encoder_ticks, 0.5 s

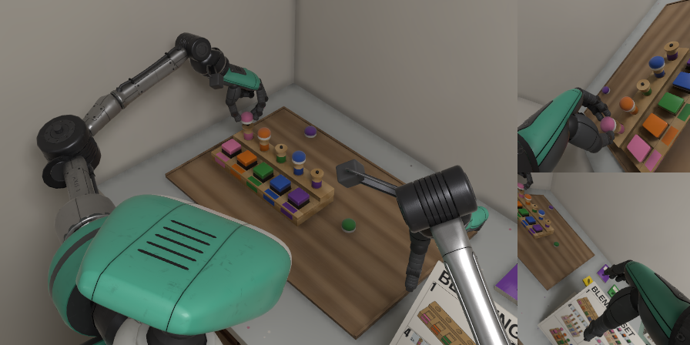R joints 145 49 -74 108 -73 96 -138, 418 -112 360, 0 -1 -100, 91 42 0, 96, tips 15 -12 123, 21 106 124, 4 106 125, -13 107 122, -28 104 102. L joints 135 84 -108 77 105 -67 -24, 552 541 117, 0 0 -100, -97 25 0, 24, tips 15 -26 124, 24 -65 126, 6 -66 125, -10 -41 59, -21 -41 54. Torso joints 141. Base. Camera -60 -443 1009, 40 61 -68, 83 -56 -2
3697,2610,1210,3277,1215,3136,476,96,15,-12,123,21,106,124,4,106,125,-13,107,122,-28,104,102,3580,3007,821,2923,3239,1283,1775,24,15,-26,124,24,-65,126,6,-66,125,-10,-41,59,-21,-41,54,141,0,0,2048

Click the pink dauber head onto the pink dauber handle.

3697,2610,1210,3277,1215,3136,476,96,15,-12,123,21,106,124,4,106,125,-13,107,122,-28,104,102,3565,3002,817,2909,3259,1294,1757,8,16,-37,122,23,-59,124,6,-62,123,-11,-43,56,-22,-42,52,141,0,0,2048
